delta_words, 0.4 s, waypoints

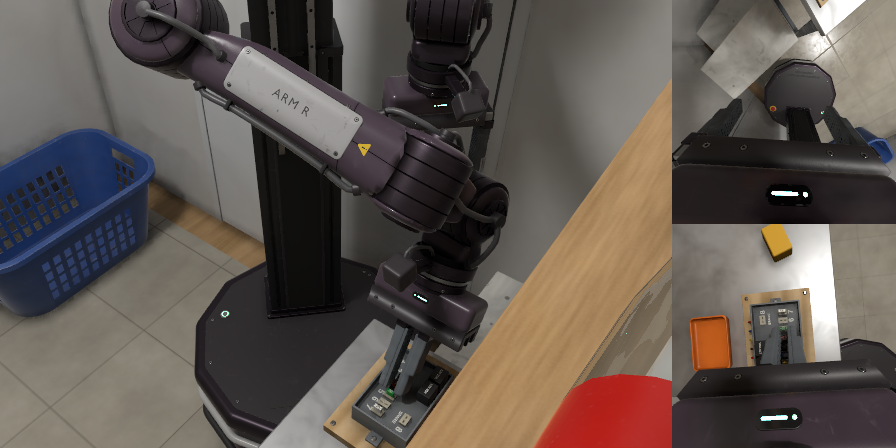R 66 592 391, -30 87 -40, -79 1 61, 8. L 111 483 622, 0 100 0, -99 0 -14, 110. Camera 643, 0 68 73, 100 0 0

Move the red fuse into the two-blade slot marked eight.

R up 6 tipaway 0 close 8 L right 0
